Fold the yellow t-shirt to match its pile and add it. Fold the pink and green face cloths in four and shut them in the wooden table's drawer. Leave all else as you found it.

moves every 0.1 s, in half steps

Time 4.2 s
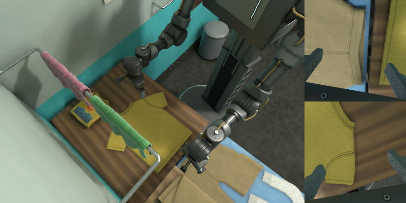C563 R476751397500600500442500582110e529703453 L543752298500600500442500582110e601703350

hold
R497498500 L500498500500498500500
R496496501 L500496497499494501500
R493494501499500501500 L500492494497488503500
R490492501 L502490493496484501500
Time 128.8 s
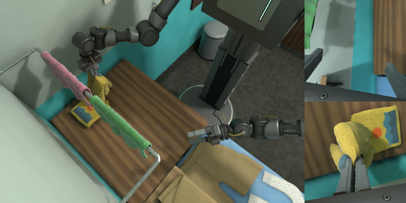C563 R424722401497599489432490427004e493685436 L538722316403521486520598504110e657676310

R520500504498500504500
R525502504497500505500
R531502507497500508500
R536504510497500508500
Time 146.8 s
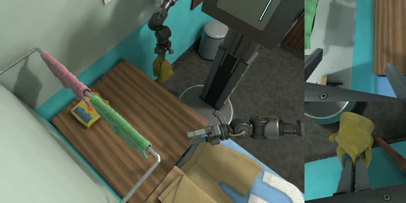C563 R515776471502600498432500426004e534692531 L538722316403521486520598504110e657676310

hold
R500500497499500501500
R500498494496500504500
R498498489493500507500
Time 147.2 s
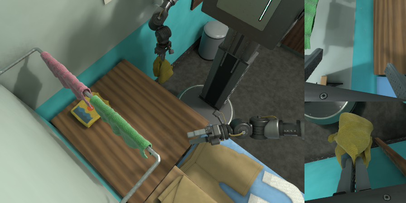C563 R515776470501600497432498426004e535692532 L538722316403521486520598504110e657676310

R497498484490500509500
R494498478488502511500
R489496475488502514500
R484496474486500515500
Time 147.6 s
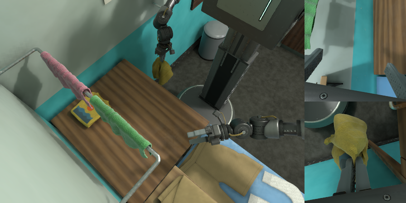C563 R514776466494599489432488427004e541691534 L538722316403521486520598504110e657676310

R480494475486500515500
R476492473488500511500
R472492469491500508500
R468490464494500505500e494516481
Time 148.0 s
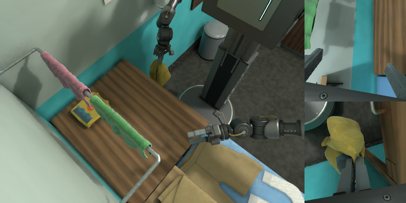C563 R509774460485597481434476429004e543691535 L538722316403521486520598504110e657676310

R465488464496500504500
R464486466497500503500
R465488467497500503500
R466488468497500503500
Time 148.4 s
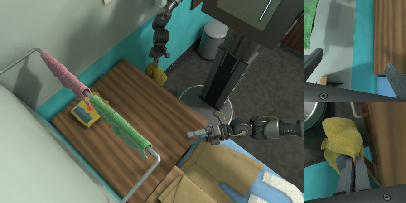C563 R501772453483596478435473430004e538694529 L538722316403521486520598504110e657676310

R470490473
R477492480499500501500
R485494486
R490496492
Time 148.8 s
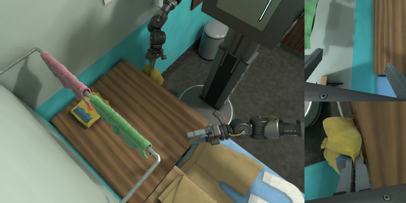C563 R496770448482596477435471430004e534696526 L538722316403521486520598504110e657676310

R497498497
R500498500
hold
hold
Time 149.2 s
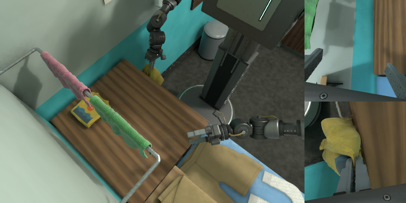C563 R496770448482596477435471430004e534696525 L538722316403521486520598504110e657676310

hold
hold
hold
hold
hold
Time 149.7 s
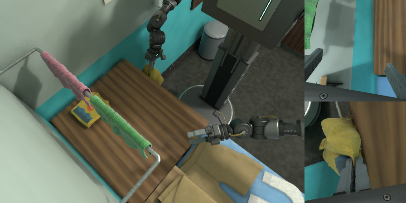C563 R496770448482596477435471430004e534696525 L538722316403521486520598504110e657676310

hold
hold
hold
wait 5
Re525510491
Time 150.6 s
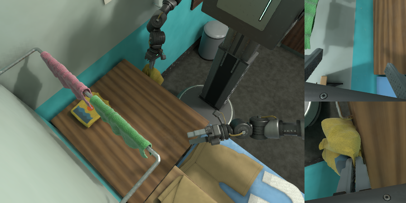C563 R496770448482596477435471430004e534696525 L538722316403521486520598504110e657676310

Re556526476
Re576534462
Re577532455
Re575530446
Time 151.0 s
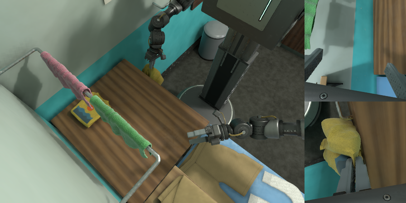C563 R496770448482596477435471430004e547702518 L538722316403521486520598504110e657676310

Re573528440
Re567524434
Re562522431
Re556518428
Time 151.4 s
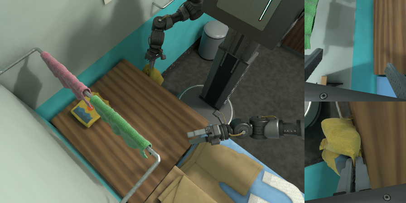C563 R496770448482596477435471430004e561707504 L538722316403521486520598504110e657676310

Re541512441
hold
hold
hold
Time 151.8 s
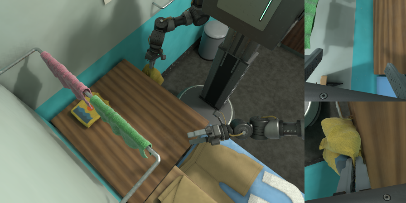C563 R496770448482596478435471430004e566709497 L538722316403521486520598504110e657676310

hold
hold
hold
hold
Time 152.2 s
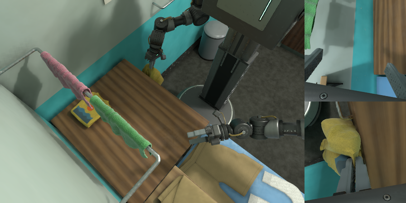C563 R496770448482596477435471430004e566709497 L538722316403521486520598504110e657676310

R500500500
hold
hold
hold
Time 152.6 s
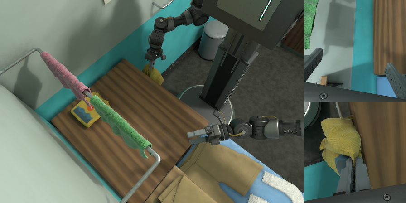C563 R496770448482596477435471430004e566709497 L538722316403521486520598504110e657676310

hold
hold
hold
hold
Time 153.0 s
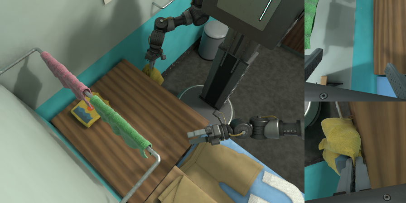C563 R496770448482596477435471430004e566709497 L538722316403521486520598504110e657676310

hold
hold
hold
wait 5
R494498500
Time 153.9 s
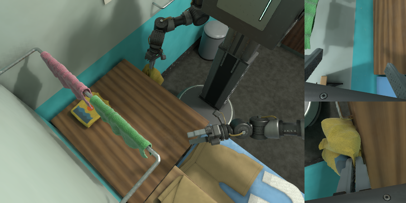C563 R496770448482596477435471430004e566709497 L538722316403521486520598504110e657676310

R489494499
R479492497
R472490496
R466490493
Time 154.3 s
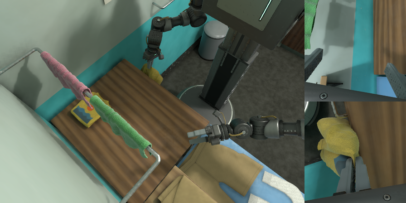C563 R492768447482596477435471430004e561710495 L538722316403521486520598504110e657676310

R464492487501500501500e466510477
R466496480
R470498476501500499500
R472500474
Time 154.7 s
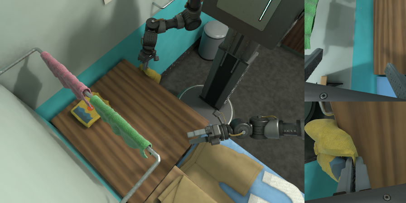C563 R485767444482596478435472430004e554712489 L538722316403521486520598504110e657676310

R470504473501500499500
R472508472503500497500
R476510473504500496500
R480518478504500496500
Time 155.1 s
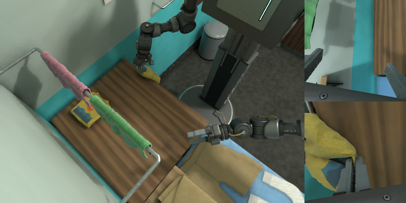C563 R479769438484597480434475429004e546713485 L538722316403521486520598504110e657676310

R485528484504500496500
R489534491504500496500
R493530495504500496500
R497524497
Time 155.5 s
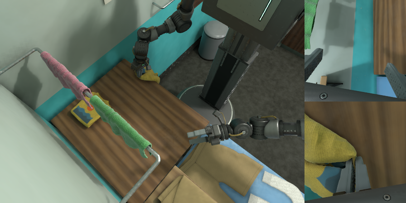C563 R477776435488598484433480428004e540712487 L538722316403521486520598504110e657676310

R499516499501500499500
R500508500
hold
hold
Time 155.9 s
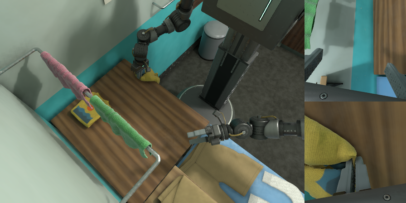C563 R476778435488598485433481428004e538712488 L538722316403521486520598504110e657676310

hold
hold
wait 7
Re491498508
R500500497e472492525
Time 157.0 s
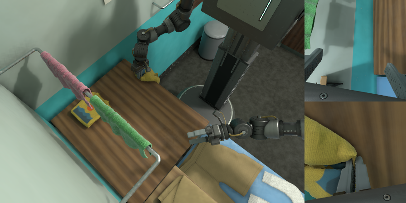C563 R476778435488598485433481428004e538711488 L538722316403521486520598504110e657676310

Re456486537
Re447480540
Re444478540
Re441476537
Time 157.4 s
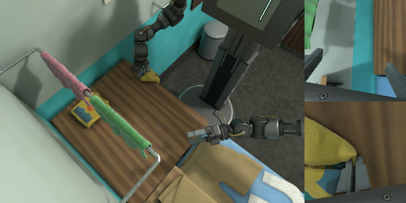C563 R476778435488598485433481428004e527708496 L538722316403521486520598504110e657676310

Re442472534
Re440470529
Re438468526
Re439466522
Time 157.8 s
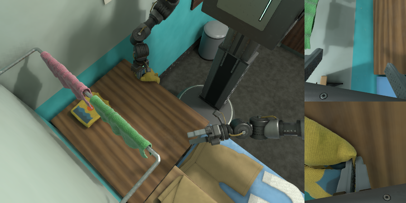C563 R476778435488598485433481428004e514701503 L538722316403521486520598504110e657676310

Re440464517
Re441462512
Re441462510
Re442462504
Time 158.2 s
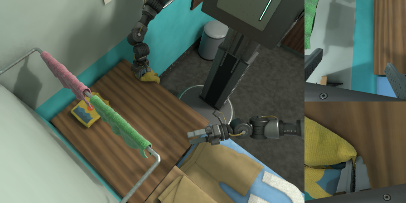C563 R476778435488598485433481428004e502694506 L538722316403521486520598504110e657676310

Re445462499
Re448460496
Re452462492
Re454464490
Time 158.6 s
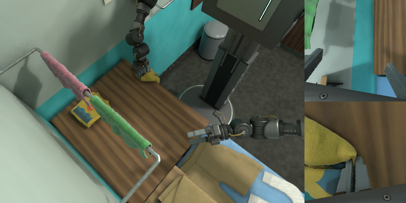C563 R476778435488598485433481428004e491686505 L538722316403521486520598504110e657676310

Re455464486
R500502500
hold
hold
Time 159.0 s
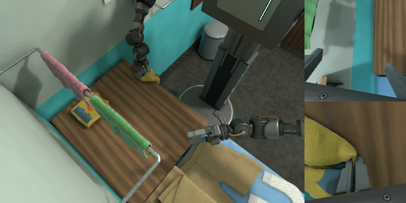C563 R476778435488598485433481428004e490685505 L538722316403521486520598504110e657676310

hold
hold
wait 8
Re514512504
Re538528506
